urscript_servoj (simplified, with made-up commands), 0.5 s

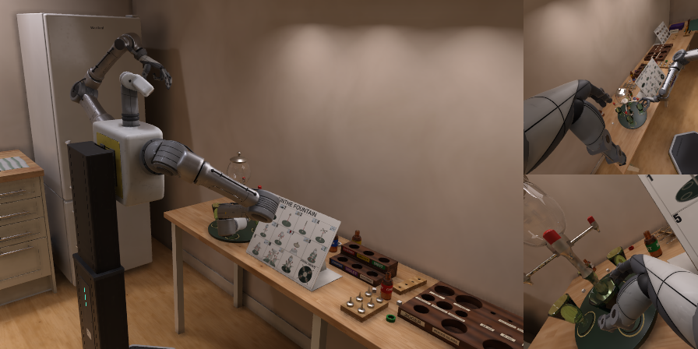R joints 50 40 -91 109 146 48 0, 555 23 904, 23 90 -36, 97 -26 -2, 69, tips 12 8 134, 25 93 136, 7 93 135, -11 43 71. L joints 14 106 51 115 138 -95 27, 343 354 1523, -9 -15 -98, -85 53 0, 99, tips 9 6 133, 26 -109 135, 7 -109 135, -11 -44 72. Torso joints 850. Base. Camera -669 -1614 1782, 62 72 -30, 76 -64 3
right: servoj([0.8785, 0.6978, -1.5877, 1.9045, 2.5444, 0.8450, 0.0032])
right: rq_move(86)
right: set_thumb([0.012, 0.008, 0.134])
right: set_index([0.025, 0.093, 0.136])
right: set_middle([0.007, 0.093, 0.135])
right: set_ring([-0.011, 0.043, 0.071])
left: servoj([0.2432, 1.8520, 0.8907, 2.0020, 2.4076, -1.6546, 0.4676])
left: rq_move(11)
left: set_thumb([0.009, 0.006, 0.133])
left: set_index([0.026, -0.109, 0.135])
left: set_middle([0.007, -0.109, 0.135])
left: set_ring([-0.011, -0.044, 0.072])
set_torso([0.850])
set_base([0.000, 0.000, 0.0000])

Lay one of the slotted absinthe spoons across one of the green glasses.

right: servoj([0.8803, 0.8395, -1.5941, 2.0286, 2.5349, 0.8303, 0.0130])
right: rq_move(87)
right: set_thumb([0.012, 0.009, 0.134])
right: set_ring([-0.011, 0.043, 0.070])
left: servoj([0.2432, 1.8490, 0.8913, 2.0049, 2.4062, -1.6550, 0.4690])
left: rq_move(10)
left: set_thumb([0.009, 0.007, 0.133])
set_torso([0.851])
set_base([0.000, 0.000, -0.0005])
